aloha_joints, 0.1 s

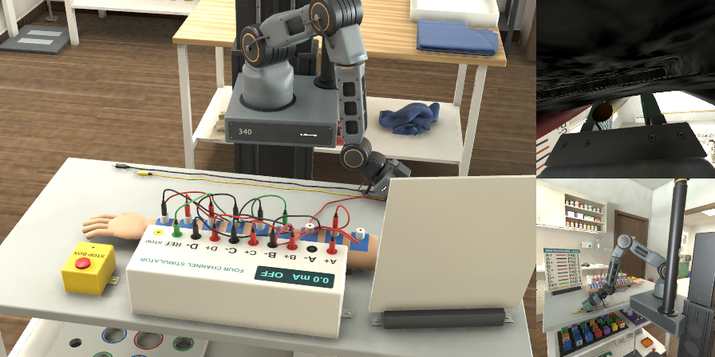R joints -41 52 116 140 49 9, 381 398 24, 21 82 -53, -97 26 1, 42. Torso joints 518. Base. Camera 1871 183 1035, -83 -8 -54, -10 99 0
[-0.716, 0.906, 2.031, 2.450, 0.847, 0.165, 0.45, 0.518, 0.000, 0.000, 0.000]

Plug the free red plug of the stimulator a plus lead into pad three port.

[-0.716, 0.916, 2.024, 2.452, 0.846, 0.163, 0.19, 0.518, 0.000, 0.000, 0.000]
